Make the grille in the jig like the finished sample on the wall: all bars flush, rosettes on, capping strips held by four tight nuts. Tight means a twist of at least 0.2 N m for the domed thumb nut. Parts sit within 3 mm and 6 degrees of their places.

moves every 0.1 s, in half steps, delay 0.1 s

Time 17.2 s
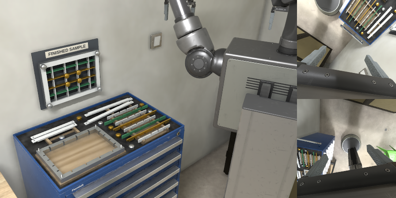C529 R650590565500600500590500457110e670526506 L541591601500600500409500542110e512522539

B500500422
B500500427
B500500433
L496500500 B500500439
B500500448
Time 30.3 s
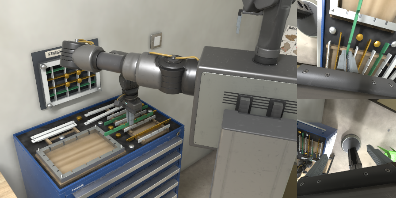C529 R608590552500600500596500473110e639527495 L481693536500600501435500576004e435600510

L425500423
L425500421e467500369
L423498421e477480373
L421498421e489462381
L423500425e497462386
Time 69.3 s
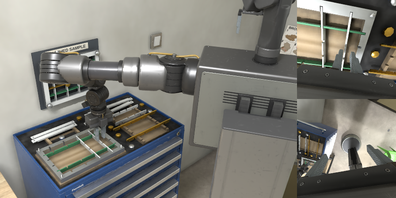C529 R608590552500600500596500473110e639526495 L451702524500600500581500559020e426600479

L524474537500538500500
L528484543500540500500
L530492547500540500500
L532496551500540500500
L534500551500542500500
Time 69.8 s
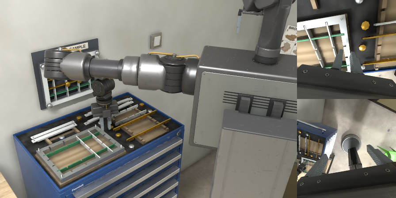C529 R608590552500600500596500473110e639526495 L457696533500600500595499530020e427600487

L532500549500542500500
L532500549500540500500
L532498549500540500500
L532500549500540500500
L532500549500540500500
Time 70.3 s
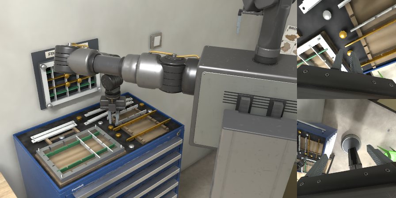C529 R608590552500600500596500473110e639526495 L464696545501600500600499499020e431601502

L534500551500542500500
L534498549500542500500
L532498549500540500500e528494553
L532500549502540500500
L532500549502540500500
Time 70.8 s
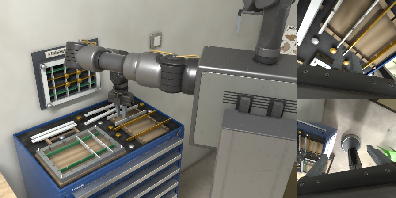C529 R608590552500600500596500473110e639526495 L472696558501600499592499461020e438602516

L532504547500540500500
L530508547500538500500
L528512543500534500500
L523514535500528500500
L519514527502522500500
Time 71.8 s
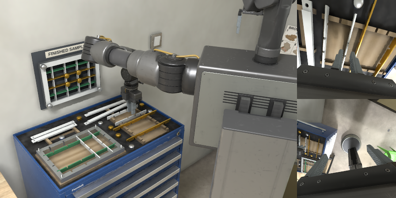C529 R608590552500600500596500473110e639526495 L483701575500600499566499425020e450603532

hold
hold
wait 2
L502504500
L502512500
L500520500
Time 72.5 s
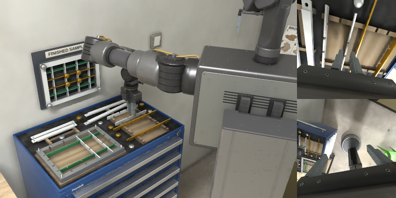C529 R608590552500600500596500473110e639526495 L483701575500600499566499425020e450603532

L500524500502500500500
L502526500
L502526498
L502520500
L500512500
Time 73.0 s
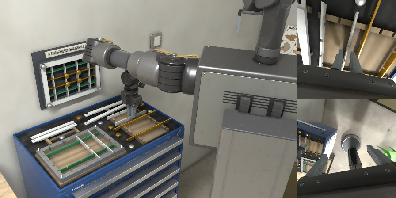C529 R608590552500600500596500473110e639526495 L483707575500600500566500425020e451606533

L500506500
L500502500
hold
hold
L500498500500500500480
hold
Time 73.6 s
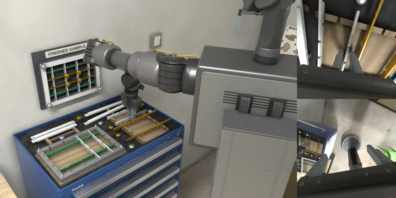C529 R608590552500600500596500473110e639526495 L483709575500600500566500425020e451607533

hold
hold
hold
hold
L500494498
L500486498
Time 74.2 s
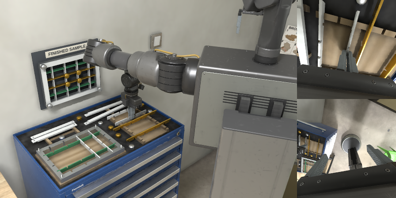C529 R608590552500600500596500473110e639526495 L483709575500600500566500425004e451607533

L500472498500498500500
L498458496500494500500
L492448490500488500500
L485446479500482500500
L475450467498476500500
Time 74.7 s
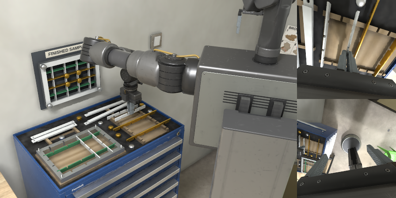C529 R608590552500600500596500473110e639526495 L482700574500600501570500429004e449604531

L466460457498470500500
L456474444500464500500
L449488434500460500500
L443496428500460500500
L443498428498460500500
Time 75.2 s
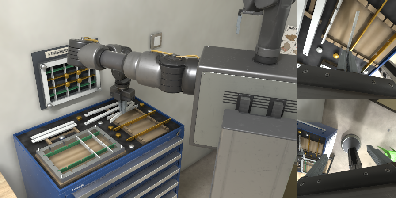C529 R608590552500600500596500473110e639526495 L472693561500600500587500451004e439601518

L443498426500460500500
L445500428500460500500
L443500426500460500500
L441500425498460500500e474498411
L441500425498460500500e478500409
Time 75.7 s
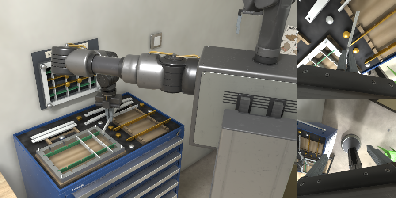C529 R608590552500600500596500473110e639526495 L458692543500600501599500484004e429600497

L443500426498460500500e482500409
L443500426500460500500e484490409
L443498428500460502500
L443498428500460502500
L443498428500460500500
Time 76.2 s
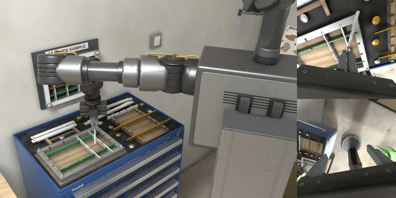C529 R608590552500600500596500473110e639527495 L445693526500600500599500515004e425599475

L443502428500460500500e502494416
L445504428500458500500e505498418
L449512434500460502500e507500432
L456522444500464502500e506504448
L466530457500468500500
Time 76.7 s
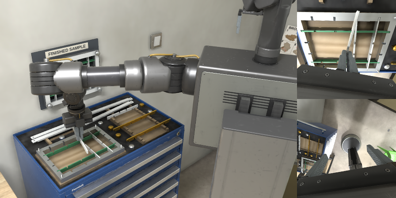C529 R608590552500600500596500473110e639526495 L430694507500600500586500551004e426597455

L477532471500474500500
L485530481500482500500
L492528492500488502500
L498520496
hold
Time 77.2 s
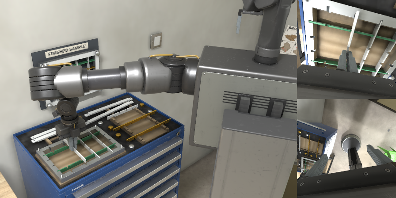C529 R608590552500600500596500473110e639526495 L425702501500600500576501565004e427599450

L502500500500500500500
hold
hold
hold
L500500500
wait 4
L502502500
L502504500500500498500
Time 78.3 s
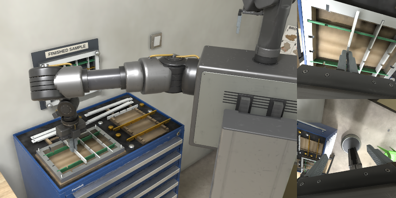C529 R608590552500600500596500473110e639526495 L425703501499600500576501565004e427600450

L502508500
L500510500
L500512500
L500512500
L500512500
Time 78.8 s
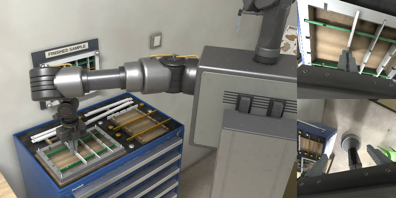C529 R608590552500600500596500473110e639526495 L426705501500600500576500565004e427601451

L500512500
L500512500e500510500
L500510500
L500510498
L500508498
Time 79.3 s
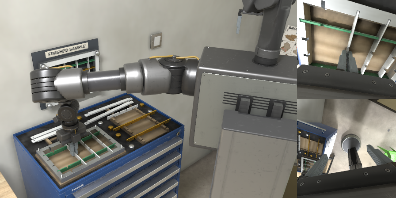C529 R608590552500600500596500473110e639527495 L425708501500600500576500565004e426603452

L502506500500500500500
L500500500
hold
hold
hold
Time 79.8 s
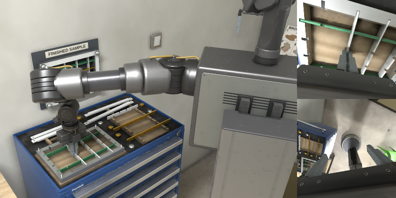C529 R608590552500600500596500473110e639527495 L425708501500600500576500565004e426603452

hold
hold
L500500500500500500516
L502500500
hold
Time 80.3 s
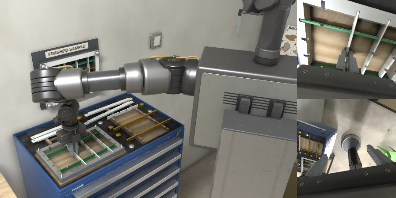C529 R608590552500600500596500473110e639527495 L425708502500600500576500565015e426603452

hold
hold
L502492500
L502480502500504500500
L506468510500510500500
L511462520500516500500
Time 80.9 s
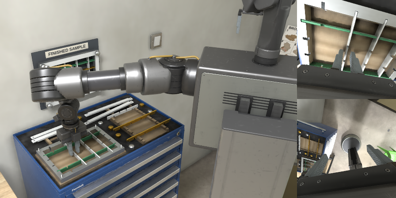C529 R608590552500600500596500473110e639527495 L426706502500600500577500564020e426602452

L521460535500524500500
L528460547500530500500
L533468561500534500500e494498550
L539480572500538500500e495504564
L541492580500540500500e497506580
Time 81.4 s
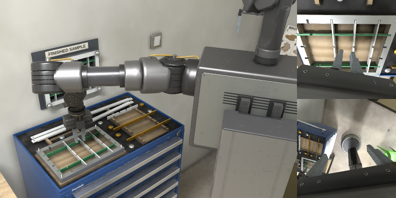C529 R608590552500600500596500473110e639527495 L432697513500600500589500545020e426598458

L545498582500542500500e498506590
L543500580500540500500e502506588
L545498582500542500500e508508588
L545498580500542500500
L545498580500540500500
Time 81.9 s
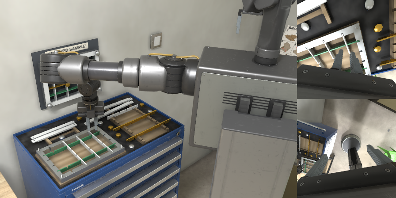C529 R608590552500600500596500473110e639527495 L442696533500600500599500510020e426600479

L545500580500540500500
L545500580500540500500
L545500580500540500500
L545500582500542500500
L543500580500542500500
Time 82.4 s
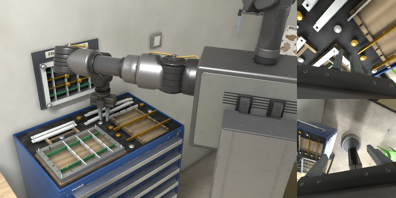C529 R608590552500600500596500473110e639527495 L453696553500600500597500476020e431601501

L545498580502542500500
L545500580502540500500
L545500582502540500500
L543504580500538500500e553498578
L541508576500536500500e555498574
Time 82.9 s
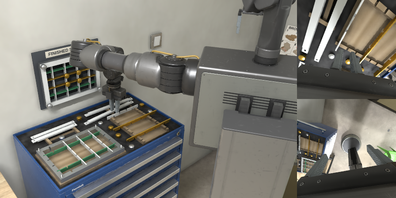C529 R608590552500600500596500473110e639527495 L463697573501600500583500444020e440603520

L535512566500532502500e552504560
L530514551502526502500e542510550
L520514537502520500500
L513514525500512500500
L505510512500506500500
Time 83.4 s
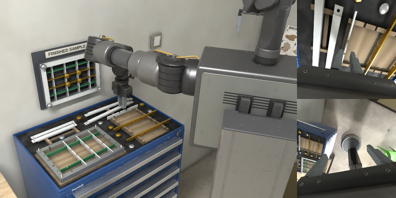C529 R608590552500600500596500473110e639527495 L471700587500600500567500426020e452604535

L504504506
hold
hold
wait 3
L502506500
L502512500
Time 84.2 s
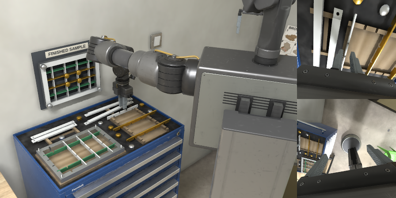C529 R608590552500600500596500473110e639527495 L471701588500600500566500425020e454605536

L500520498
L500524498
L500526498
L500524500
L500520500
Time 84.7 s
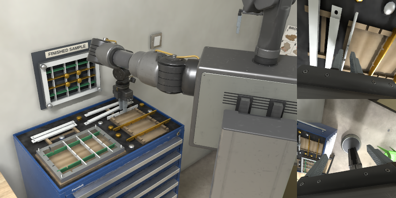C529 R608590552500600500596500473110e639527495 L471706588500600500566500425020e455607537

L502514500
hold
hold
hold
L500500500500500500480
L500500500
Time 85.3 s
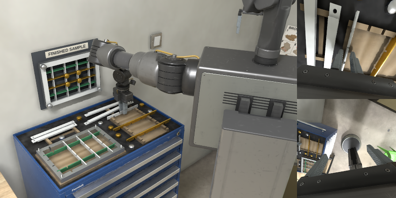C529 R608590552500600500596500473110e639527495 L471709588500600500566500425020e456609537

hold
hold
L500498498
L500490498
L500478498
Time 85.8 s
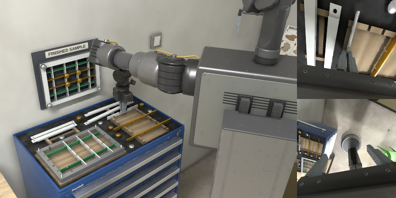C529 R608590552500600500596500473110e639527495 L471709588500600500566500425004e456609537

L498462496500496500500
L494452490500492500500
L487446477500486500500
L478446463500478500500
L466454445500470500500
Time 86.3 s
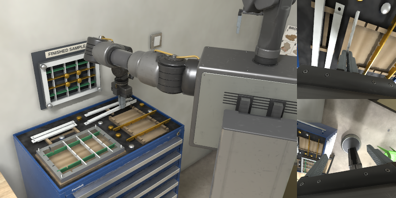C529 R608590552500600500596500473110e639527495 L470700586500600500570500428004e452605534

L459466430500466500500
L449482416498462500500
L446492410498460500500
L442500405500460500500
L444500406500460500500
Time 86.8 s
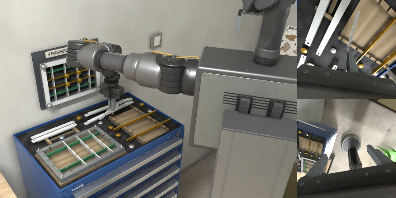C529 R608590552500600500596500473110e639527495 L458693566500600500589500455004e438602517

L442500403500458500500
L442498403500458500500
L442498403500460500500
Re500500500 L442500401498460500500e474500395
L442500403498460500500
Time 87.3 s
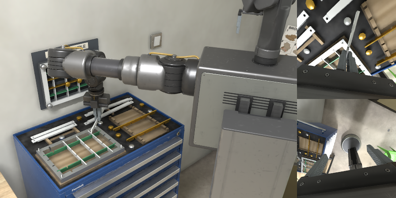C529 R608590552500600500596500473110e639527495 L444693542500600500599501488004e428600492

L444500406500460498500
L444500404500460500500e490478400
L442498403500458500500e500478404
L442498405500460500500e502480406
L442498405500460500500e508490408
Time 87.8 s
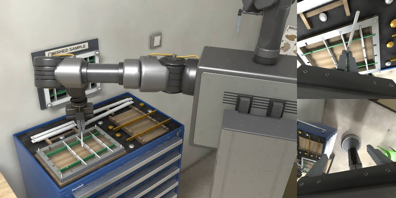C529 R608590552500600500596500473110e639527495 L430693519500600500597500523004e425598467

L444502406500460500500e512494412
L446508410500460500500e513496420
L453518420500462500500e513500434
L461526434500466502500e512508454
L472530455500474502500e507514470
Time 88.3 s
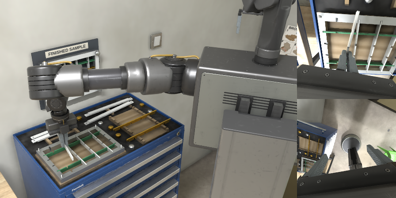C529 R608590552500600500596500473110e639527495 L417695497501600500584499554004e428596446

L479532467498480502500e503518484
L489530484500486500500
L496526494500490500500
hold
L502504500
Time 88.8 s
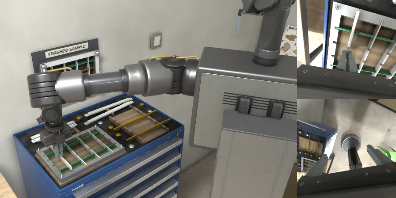C529 R608590552500600500596500473110e639527495 L413702491500600500576500565004e429600442

hold
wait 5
L502500498
L502504498
L502508498500500498500
L500512500
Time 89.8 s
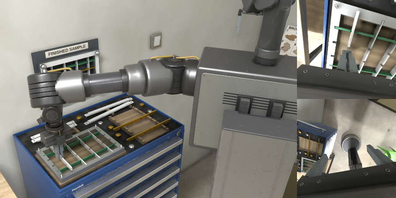C529 R608590552500600500596500473110e639527495 L413703491500600500575500566004e429601442

L500512500
L500512500
L500512500
L500512498
L500510500
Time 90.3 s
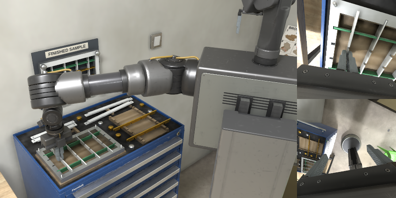C529 R608590552500600500596500473110e639527495 L413706491501600500575499566004e428602443

L500510500
L500512500
L500510500
hold
L500500500
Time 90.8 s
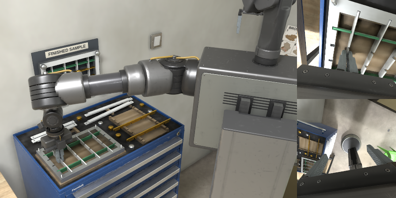C529 R608590552500600500596500473110e639527495 L413708491501600500575500566004e428603444

hold
hold
hold
hold
hold
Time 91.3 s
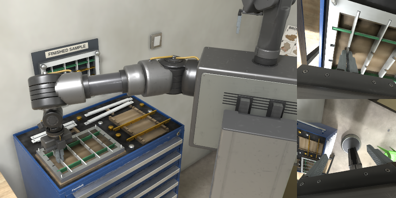C529 R608590552500600500596500473110e639527495 L413708491501600500575499566004e428603444

L500500500500500500516
hold
hold
hold
L502496500
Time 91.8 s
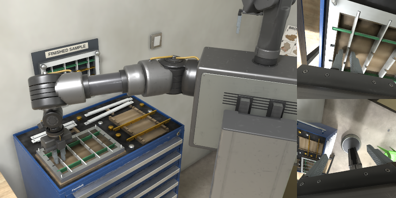C529 R608590552500600500596500473110e639527495 L413708491501600500575499566020e428603444

L502482500500504500500
L506468500500508500500
L514456507500512500500
L525450513500518502500
L541446524500526500500
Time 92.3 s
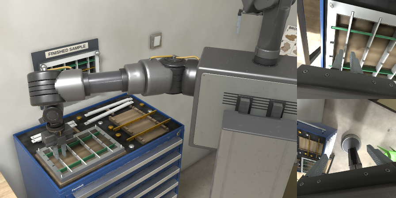C529 R608590552500600500596500473110e639527495 L414703492501600500578499562020e428600443

L555452532500532500500e498478508
L572466545500538500500e495492528
L584480552500540500500e490498540
L590492554498542500500e487504560
L592496558500542500500e487506568
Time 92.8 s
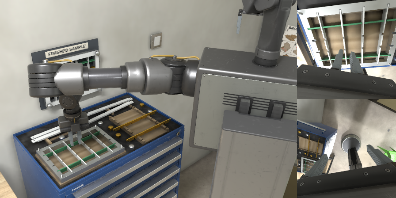C529 R608590552500600500596500473110e638527495 L429693500500600500592500538020e427595447

L594500558500542500500e489512580
L594500558500542498500
L592500556500542498500
L592500554500540500500
L594500556500540500500
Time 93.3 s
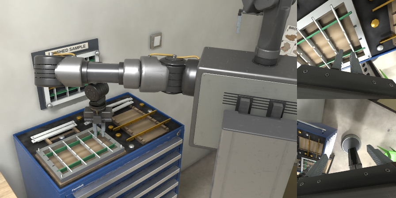C529 R608590552500600500596500473110e639527495 L454693516500600500600500499020e425597467

L594500556500542500500
L594500556500542498500
L596500558500542498500
L594500556500542500500
L594500556500542500500
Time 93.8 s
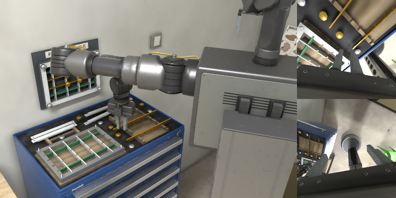C529 R608590552500600500596500473110e639527495 L477693530500600500593500464020e429601496

L594500556500542500500
L592506556500540500500e565508613
L584514552500538500500e564506599
L570520543500534500500e561514579
L557526532500528500500e548518558
